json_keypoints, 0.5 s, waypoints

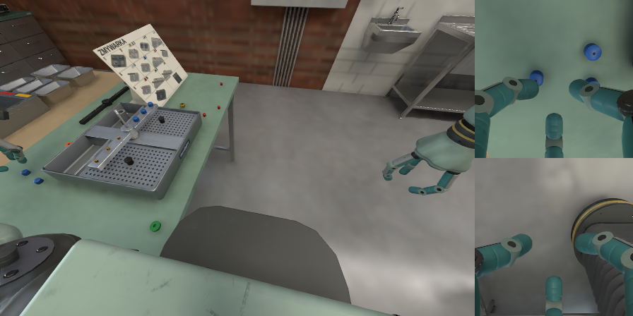R 411 -381 103, 0 0 -100, -87 50 0, 48, tips 0 -32 147, 28 16 147, -28 16 147. L 259 784 74, 0 -1 -100, 41 -91 1, 34, tips 0 25 147, 22 -12 146, -22 -12 147. Base. Camera 98 17 472, 62 12 -78, 20 -98 0
{"right": {"points": [410.9, -381.2, 223.2, 440.4, -397.8, 103.2, 381.4, -364.0, 103.3], "thumb": [0.0, -31.9, 146.8], "index": [28.0, 15.7, 147.1], "middle": [-27.7, 16.1, 146.9]}, "left": {"points": [258.8, 785.0, 193.5, 270.4, 759.3, 73.7, 248.0, 809.0, 73.3], "thumb": [0.0, 25.1, 146.6], "index": [21.8, -12.4, 146.4], "middle": [-22.2, -12.4, 146.7]}, "base": [0.0, 0.0, 0.000]}

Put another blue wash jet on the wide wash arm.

{"right": {"points": [409.6, -382.4, 223.3, 439.9, -398.4, 103.3, 380.6, -364.4, 103.3], "thumb": [0.0, -32.3, 146.7], "index": [28.1, 15.8, 147.0], "middle": [-28.5, 15.5, 146.8]}, "left": {"points": [255.8, 811.3, 181.0, 269.5, 788.0, 61.0, 242.3, 834.8, 61.0], "thumb": [0.0, 25.3, 146.6], "index": [21.8, -11.7, 146.3], "middle": [-22.0, -12.6, 146.7]}, "base": [0.3, 0.0, 0.000]}
